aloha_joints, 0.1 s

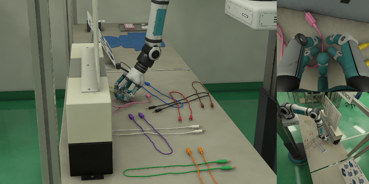R joints 34 80 90 124 28 -22, 582 -230 17, 55 10 -83, -55 -70 -45, 27, tips 0 -23 148, 23 -7 146, 12 16 146, 13 -17 93, -17 -6 147. Torso joints 970. Base. Camera 724 1569 716, -11 -93 -35, -99 12 0
[0.589, 1.402, 1.574, 2.163, 0.490, -0.383, 0.17, 0.000, -0.023, 0.148, 0.023, -0.007, 0.146, 0.012, 0.016, 0.146, 0.013, -0.017, 0.093, -0.017, -0.006, 0.147, 0.970, 0.000, 0.000, 0.000]

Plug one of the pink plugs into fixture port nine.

[0.589, 1.406, 1.572, 2.166, 0.489, -0.386, 0.14, 0.000, -0.024, 0.148, 0.024, -0.007, 0.147, 0.006, 0.009, 0.144, 0.013, -0.017, 0.094, -0.007, 0.000, 0.142, 0.970, 0.000, 0.000, 0.000]
